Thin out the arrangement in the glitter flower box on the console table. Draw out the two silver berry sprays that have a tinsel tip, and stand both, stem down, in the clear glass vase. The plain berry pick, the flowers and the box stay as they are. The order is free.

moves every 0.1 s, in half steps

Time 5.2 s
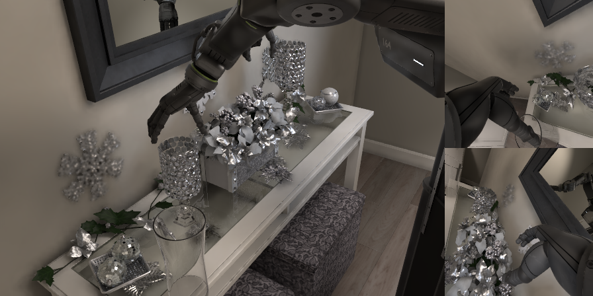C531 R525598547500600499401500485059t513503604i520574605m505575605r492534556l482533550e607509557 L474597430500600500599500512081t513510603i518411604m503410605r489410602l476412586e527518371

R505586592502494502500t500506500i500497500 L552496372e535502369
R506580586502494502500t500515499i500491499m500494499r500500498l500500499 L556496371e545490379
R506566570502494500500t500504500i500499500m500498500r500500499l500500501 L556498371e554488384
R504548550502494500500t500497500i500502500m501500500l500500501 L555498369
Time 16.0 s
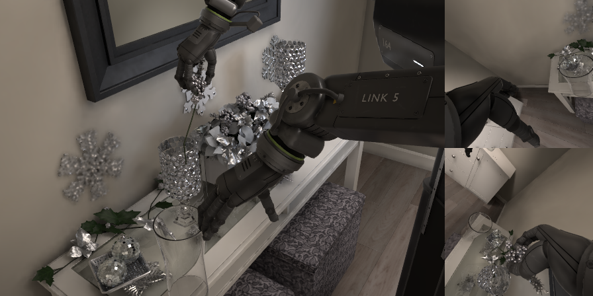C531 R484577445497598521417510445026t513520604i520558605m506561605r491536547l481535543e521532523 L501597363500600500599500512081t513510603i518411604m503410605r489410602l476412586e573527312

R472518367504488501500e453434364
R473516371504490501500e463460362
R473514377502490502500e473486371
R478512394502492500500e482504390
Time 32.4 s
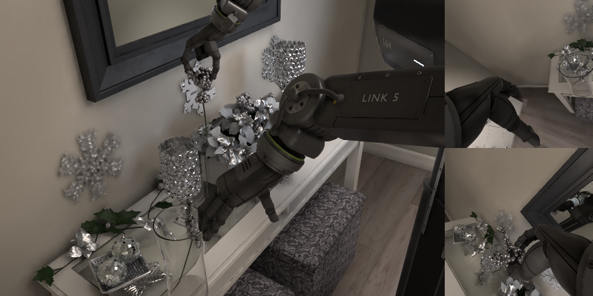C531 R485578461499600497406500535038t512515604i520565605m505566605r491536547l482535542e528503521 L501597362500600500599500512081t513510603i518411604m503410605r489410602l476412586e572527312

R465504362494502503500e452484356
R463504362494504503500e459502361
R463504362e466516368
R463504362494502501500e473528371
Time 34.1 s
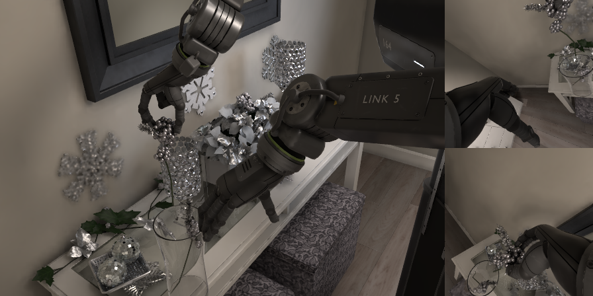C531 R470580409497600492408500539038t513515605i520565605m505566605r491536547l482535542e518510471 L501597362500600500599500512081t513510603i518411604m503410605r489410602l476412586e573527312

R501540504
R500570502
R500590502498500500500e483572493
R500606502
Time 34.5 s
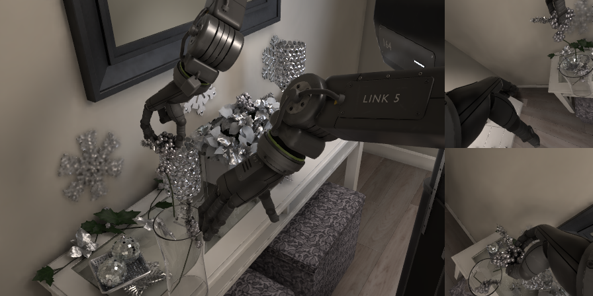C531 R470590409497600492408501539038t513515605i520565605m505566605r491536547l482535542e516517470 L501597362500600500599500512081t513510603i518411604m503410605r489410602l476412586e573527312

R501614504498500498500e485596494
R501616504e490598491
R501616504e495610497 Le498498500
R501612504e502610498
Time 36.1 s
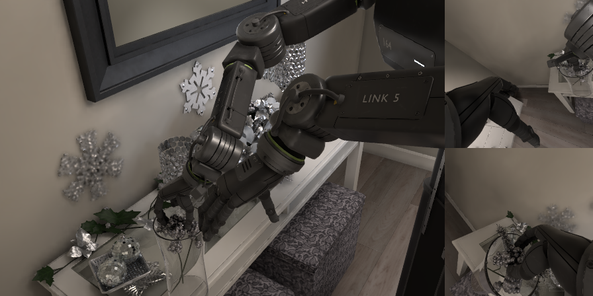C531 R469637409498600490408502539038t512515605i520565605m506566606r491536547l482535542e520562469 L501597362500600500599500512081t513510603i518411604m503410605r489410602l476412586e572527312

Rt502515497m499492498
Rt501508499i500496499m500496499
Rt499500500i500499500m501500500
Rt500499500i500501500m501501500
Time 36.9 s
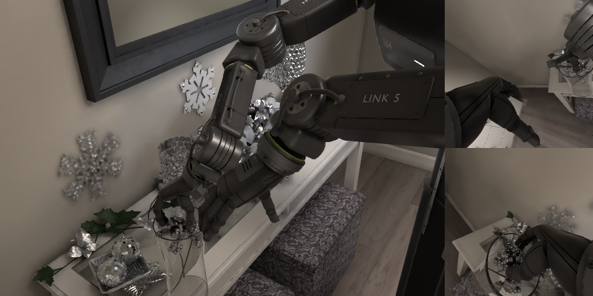C531 R469637409498600490408502539045t512511605i520569605m506569606r491536547l482535543e520563469 L501597362500600500599500512081t513510603i518411604m503410605r489410602l476412586e572527312

Rt501494500r500499503l500499503
Rm499507499r500499506l501498505
Rm499505499r500499505l500499503
Rr500500503
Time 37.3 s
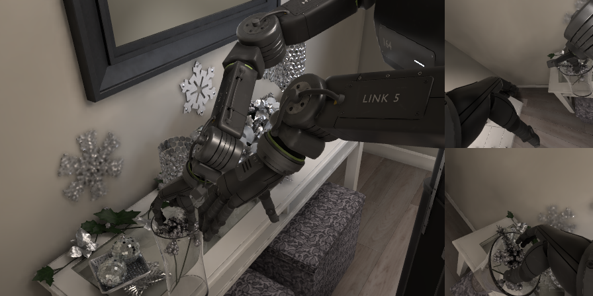C531 R469637409498600490408502539055t512506605i520572605m505575605r492534553l482533547e520562469 L501597362500600500599500512081t513510603i518411604m503410605r489410602l476412586e572527312

Rr500500502l500500501
hold
Rt500501500m500501500l501500501
Rr500500501l501500501
Rm500500501l500500501
Rl500500502
Rm500499500r500499501
hold
R504494501
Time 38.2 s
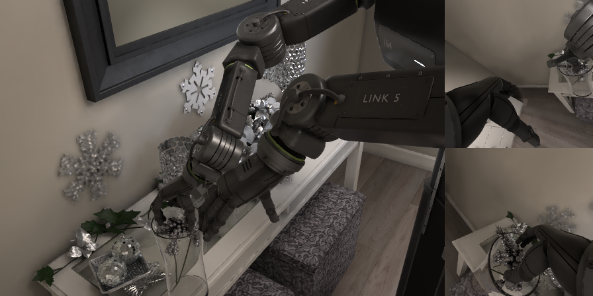C531 R469637409498600490408502539053t513507605i520572605m505574605r492534556l482533550e520562469 L501597362500600500599500512081t513510603i518411604m503410605r489410602l476412586e572527312

R508484501
R510470500
R510458500
R506440501m500498500
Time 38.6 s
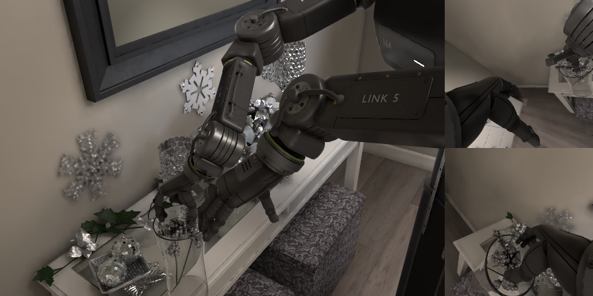C531 R470633408498600490408502539054t513507605i520572605m505574605r492534556l482533550e519561470 L501597362500600500599500512081t513510603i518411604m503410605r489410602l476412586e572527312

R504420501e480444513
R505406505e476422514
R506400513e475402518
R513412540e477392532
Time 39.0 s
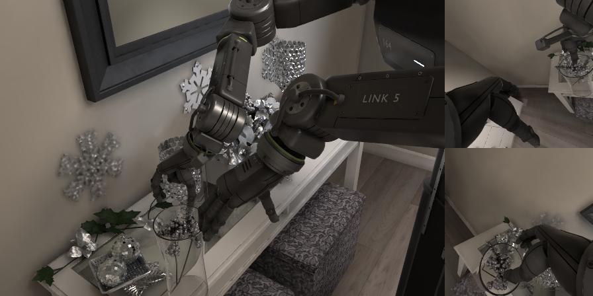C531 R471619409498599490408502539053t513507605i520572605m505572605r492534556l482533550e515549473 L501597362500600500599500512081t513510603i518411604m503410605r489410602l476412586e572527312

R525436575502500500500e481392556
R534462610e486414587
R540482629504500497500e494430600
R543492639e503438603 Le500506500
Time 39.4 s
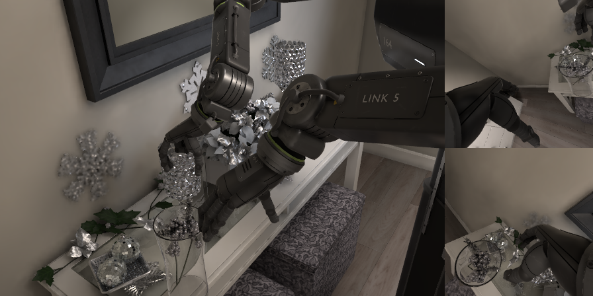C531 R475611423497600491408501538053t513507605i520572605m505572605r492534556l482533550e512534486 L501597362500600500599500512081t513510603i518411604m503410605r489410602l476412586e572526312

R543496639503500495500e511446604
R545498638
R545496638506502497500
R545496638e534480618
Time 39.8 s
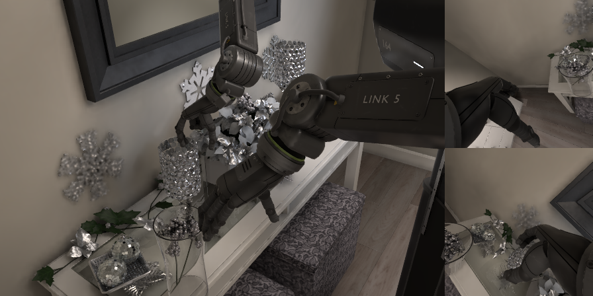C531 R482610446498600492408501538053t513507605i520572605m505572605r492533556l482533550e515526504 L501597362500600500599500512081t513510603i518411604m503410605r489410602l476412586e573528312

R545498638
R545498638504500497500
R545498638504500497500
R545498638
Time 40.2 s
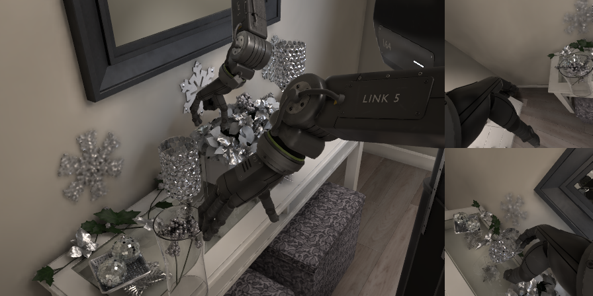C531 R489610469498600494408501539053t513507605i520572605m505572605r492533556l482533550e523525525 L501597362500600500599500512081t513510603i518411604m503410605r489410602l476412586e573527312

R545498636504500497500
R545498635e617536631
R547498634e641556629
R545498636504502499500e657564618
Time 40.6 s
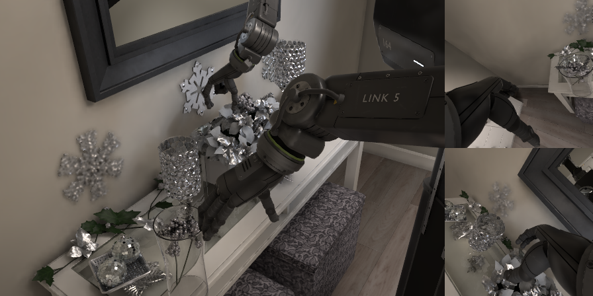C531 R496609491500600495408502538053t513507605i520572605m505572605r492533556l482533550e542529547 L501597362500600500599500512081t513510603i518411604m503410605r489410602l476412586e573527312

R545498636e668556594
R545496636
R545496635504500499500e667534553
R543496635e656520535
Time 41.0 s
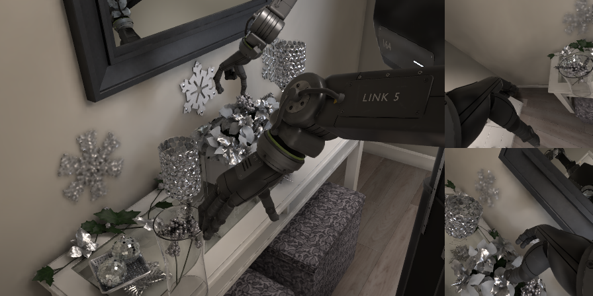C531 R503609514500600496408501539053t513507605i520572605m505572605r492533556l482533550e571538562 L501597363500600500599500512081t513510603i518411604m503410605r489410602l476412586e573527312

R543498635506500499500e645510519
R545500636e635506506
R544504633
R545516622
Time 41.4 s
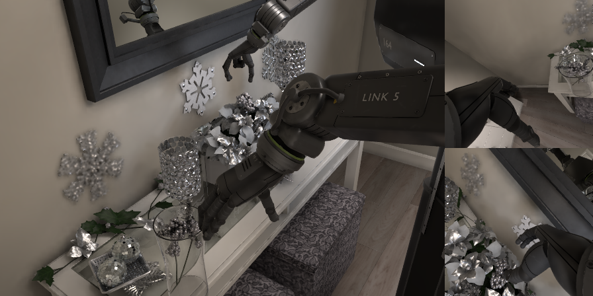C531 R510609537501600498408501539053t513507605i520572605m505572605r492533556l482533550e594539564 L501597363500600500599500512081t513510603i518411604m503410605r489410602l476412586e572527312

R542528607502500502500
R539544591
R537556579
R533558567
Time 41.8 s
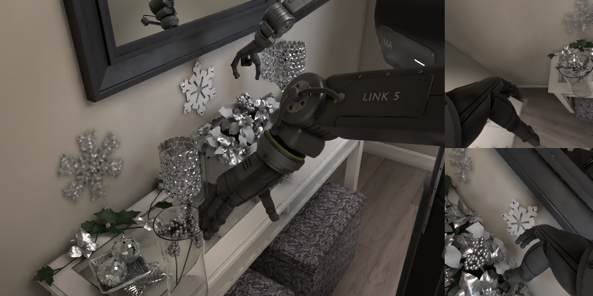C531 R516616553500600499408500538053t513507605i520572605m505572605r492533556l482533550e604538562 L501597363500600500599500512081t513510603i518411604m503410605r489410602l476412586e572527312

R529550554502502500500
R522534537e510506498
R513518518
hold
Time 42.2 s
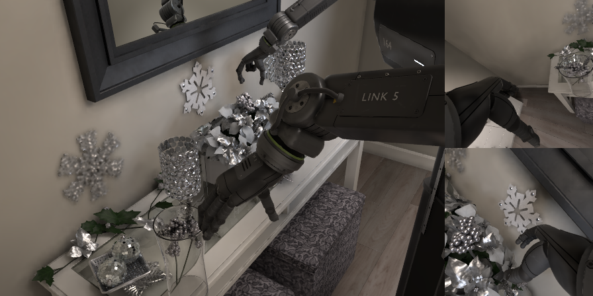C531 R520623561500600500408500539053t513507605i520572605m505572605r492533556l482533550e605539562 L501597363500600500599500512081t513510603i518411604m503410605r489410602l476412586e572527312

hold
hold
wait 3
R500498498
hold
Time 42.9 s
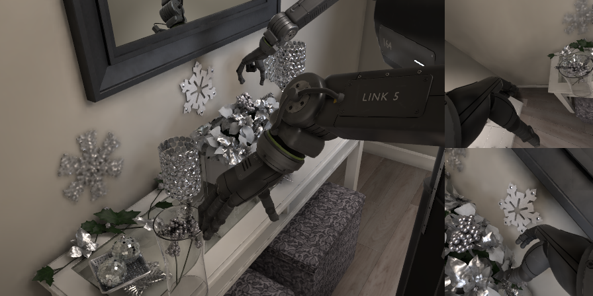C531 R520623561500600500408500539053t513507605i520572605m505572605r492533556l482533550e605539562 L501597363500600500599500512081t513510603i518411604m503410605r489410602l476412586e572527312

hold
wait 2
Rt504502500i500503500m500501500
Rt526516499i501513498m500510501r500500504l500500501
Rt544536488i502533489m500524501r499506526l500500514
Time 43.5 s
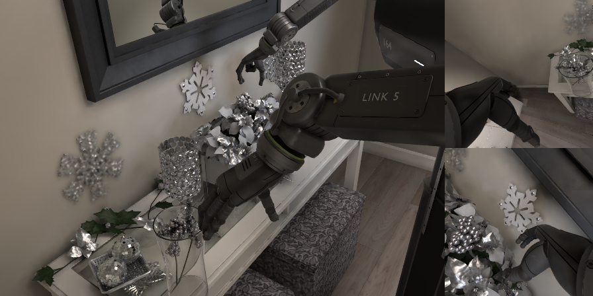C531 R520623561500600500408500539053t520510605i520576605m505574605r492533557l482533550e605539562 L501597363500600500599500512081t513510603i518411604m503410605r489410602l476412586e572527312

Rt542555473i502539482m499541492r495540545l494518534
Rt516562462i501533479m499541484r494577529l484554530
Rt491550466i500517486m499531481r495578503l483565510
Rt484529480i500508492l488552489
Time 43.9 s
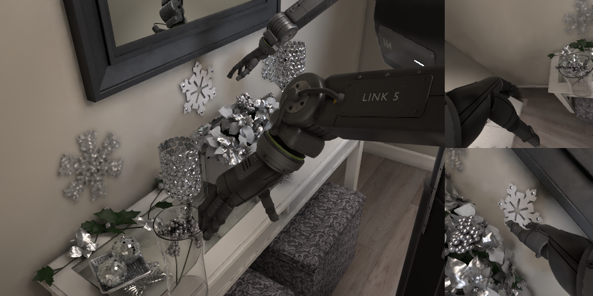C531 R520623561500600500408500539031t559575570i522617585m504621593r486600598l469578587e605539562 L501597363500600500599500512081t513510603i518411604m503410605r489410602l476412586e572527312

Rt493509493i499500500m499505495l496522487
Rt498496504i495482515m499486510r500496502l500506495
Rt495482511i492454525m499441516r502464514l502483510
Rt485471511i493432520m501416489r504428499l510449509
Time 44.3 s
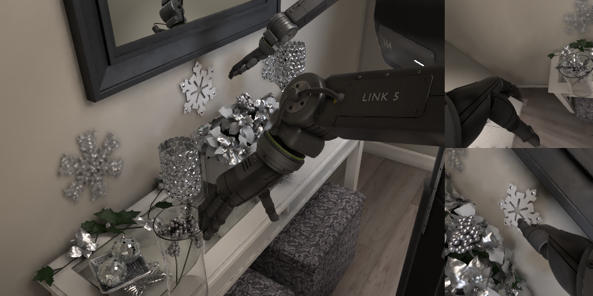C531 R520623561500600500408500539011t548580569i517602598m503607601r486606594l466597577e605539562 L501597363500600500599500512081t513510603i518411604m503410605r489410602l476412586e572527312

Rt475463502i498439507m502430466r505428468l515435485
Rt477469495i500462498m502466463r505455459l512452468
Rt484479495i501485497r502486471l508481470
Ri500497499m500498494l503497486
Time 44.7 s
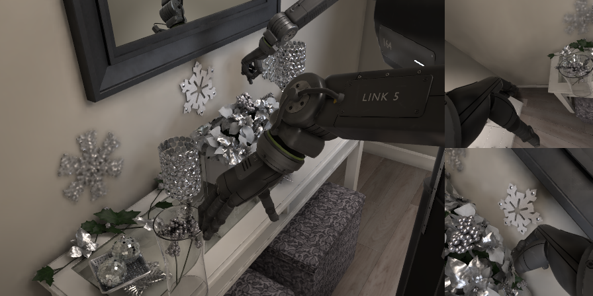C531 R520623561500600500408500539000t525543571i514541605m505537567r491534562l480533557e605539562 L501597363500600500599500512081t513510603i518411604m503410605r489410602l476412586e572527312

Rm500500495r500499495l501500495
R504506499t498499499r500500496l500500496
R506522497t499499499i500499500
R506538497t499499499
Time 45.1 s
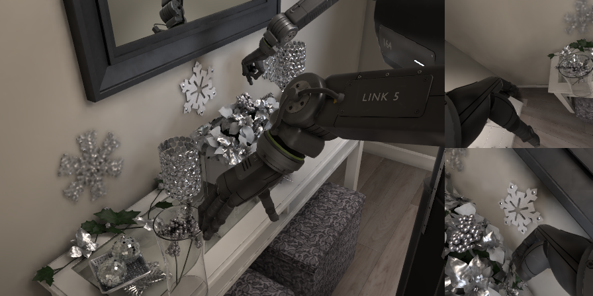C531 R520624561500600500408500539000t520538570i514541605m505537562r491533556l481532551e604540562 L501597363500600500599500512081t513510603i518411604m503410605r489410602l476412586e572527312

R508550497t499499499e474508504
R508552497t499499499e468504505
R506542497t499500499e470502505
R504534497t499500499e470504503
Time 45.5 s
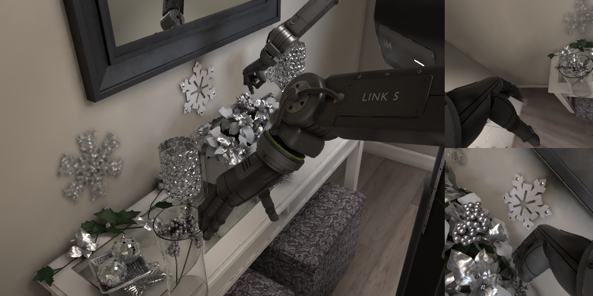C531 R521632560500600500408500539000t518537568i514540605m505537562r491533556l481532550e600541563 L501597363500600500599500512081t513510603i518411604m503410605r489410602l476412586e572527312

R502528498e472504503
R502524498e474502502
R502524500e474502502
R502524500e474500502
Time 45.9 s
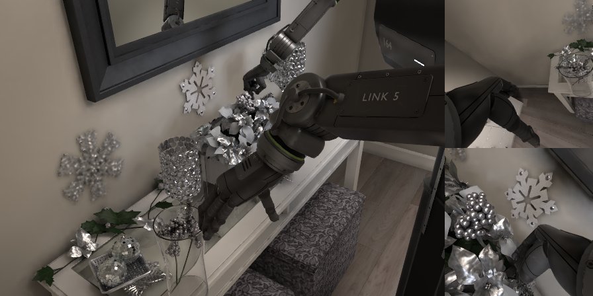C531 R521637560500600500408500539000t518537568i515539604m505537562r491533556l481532550e596541563 L501597363500600500599500512081t513510603i518411604m503410605r489410602l476412586e572527312

R502526498e468502501
R502522498i500501500e472502501
Re484500501
R502504498500500502500i500502501
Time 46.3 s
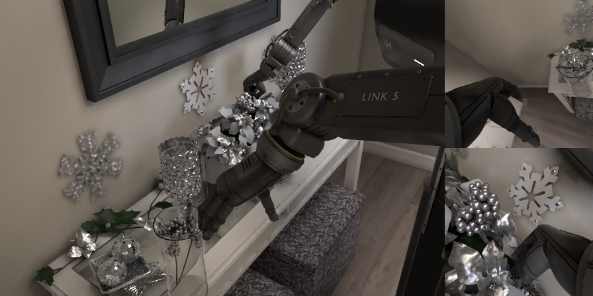C531 R521641560500600500408500539000t518537568i515539604m505537562r491533556l481532550e592542564 L501597363500600500599500512081t513510603i518411604m503410605r489410602l476412586e572527312

hold
hold
hold
R502482500i499502501
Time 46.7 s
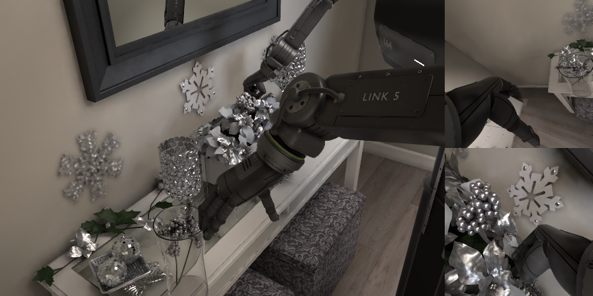C531 R521641560500600500408500539000t518537568i515540605m505537562r491533556l481532550e592542564 L501597363500600500599500512081t513510603i518411604m503410605r489410602l476412586e572527312

R502464500e514480502
R502442500i500501500e523466502
R504428499i500499500e527460502
R504420497e536460498 Le500502500
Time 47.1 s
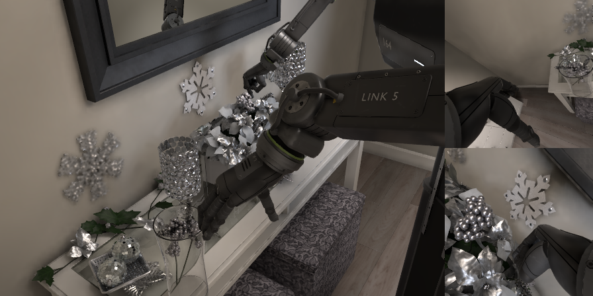C531 R521633560500600500408500539000t518537568i514541605m505537562r491533556l481532550e595537564 L501597363500600500599500512081t513510603i518411604m503410605r489410602l476412586e572527312

R503416495e540464495 Le500504500
R504412487e543464493
R507408479500500498500e541466491
R511402466e545468489
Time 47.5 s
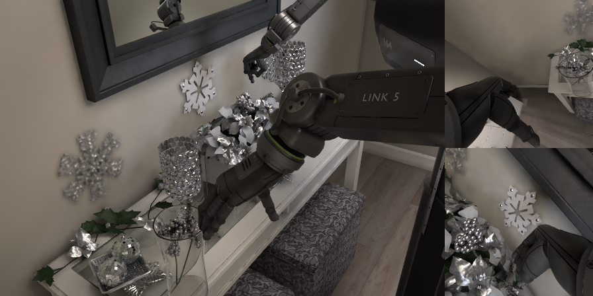C531 R521619559500600500408500540000t518537568i514540605m505537562r491533556l481532550e603531563 L501597363500600500599500512081t513510603i518411604m503410605r489410602l476412586e572528312

R515396453
R516398449
R516406451
R514424459
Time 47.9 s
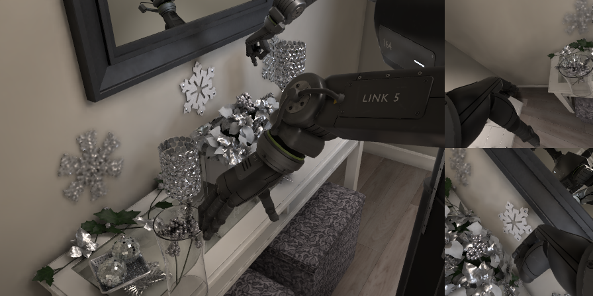C531 R523602551500600500408500540000t518537568i514540605m505537562r491533556l481532550e610526560 L501597363500600500599500512081t513510603i518411604m503410605r489410602l476412586e572528312

R509446470
R507468483
hold
R504494497
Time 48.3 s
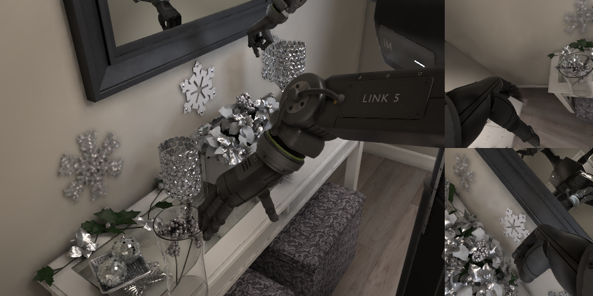C531 R524595547501600500408500539000t518537568i514540605m505537562r491533556l481532550e613524559 L501597363500600500599500512081t513510603i518411604m503410605r489410602l476412586e572528312

hold
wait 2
Rt500500507i499507502m500500504
Rt498493525i499523504m500501518r500499511l501499504
Rt496473535i501536502m499519535r499507531l501501522
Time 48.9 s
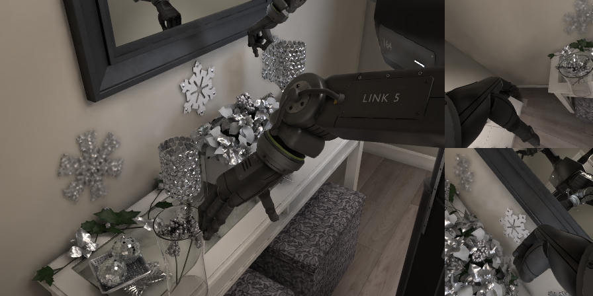C531 R524595547500600500408501539000t517537576i513548607m505536568r492533558l481532551e613524559 L501597363500600500599500512081t513510603i518411604m503410605r489410602l476412586e572528312

Rt496458528i502539498m498546537r498537545l498521539
Rt497463513i504528496m499546524r498552535l494551532
Rt499475501i503517496m500535508r499545515l494549516
Rt499488499m500516501r500524501l498533498
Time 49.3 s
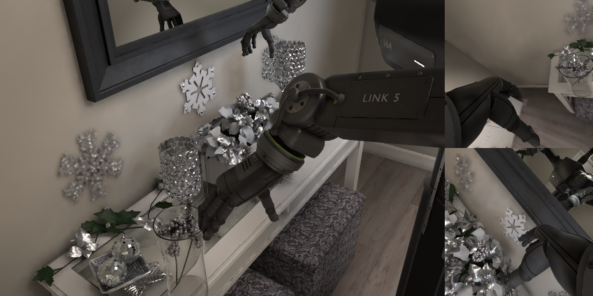C531 R524595547500600500408501539076t513496604i517585605m503582605r489578604l476573592e613524559 L501597363500600500599500512081t513510603i518411604m503410605r489410602l476412586e572528312

Rm500507500r500512498l500514494
Rl501507496
hold
hold
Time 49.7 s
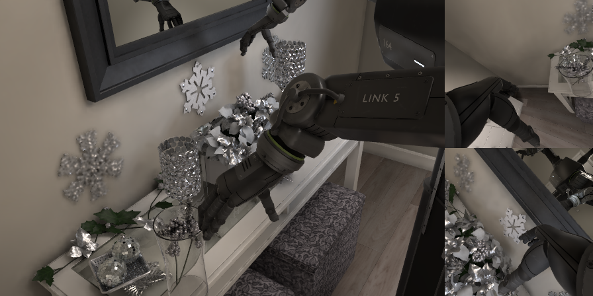C531 R524595547500600500408501539081t512490603i517588605m503589606r489590602l477585587e613524559 L501597363500600500599500512081t513510603i518411604m503410605r489410602l476412586e572528312

hold
hold
hold
hold
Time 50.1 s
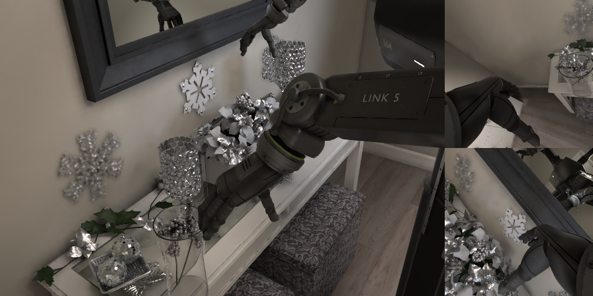C531 R524595547500600500408501539081t512490603i517588605m503589605r489590602l477585587e613524559 L501597363500600500599500512081t513510603i518411604m503410605r489410602l476412586e572528312

hold
hold
hold
hold
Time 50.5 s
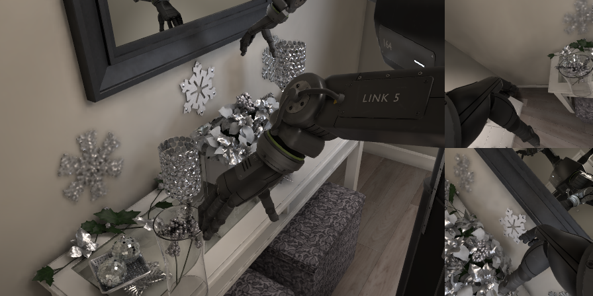C531 R524595547500600500408501539081t512490603i517588605m503589605r489590602l477585587e613524559 L501597363500600500599500512081t513510603i518411604m503410605r489410602l476412586e572528312

done
